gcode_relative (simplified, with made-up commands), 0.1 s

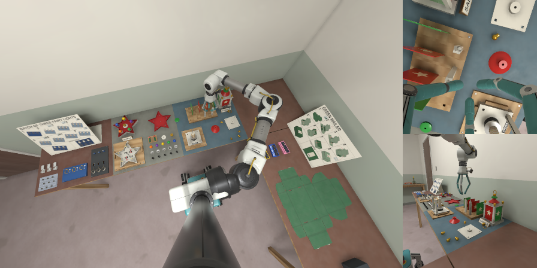R 574 -241 208, -2 0 -100, -97 23 2, 25, tips 0 -19 200, 17 9 199, -17 9 199. Base. Camera 37 -24 1150, 35 -10 -93, -28 -96 0

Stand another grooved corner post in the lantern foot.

G91 G1 X9.1 Y-10.8 Z-9.2 A0.1 B-0.2 C-3.6 S24.7
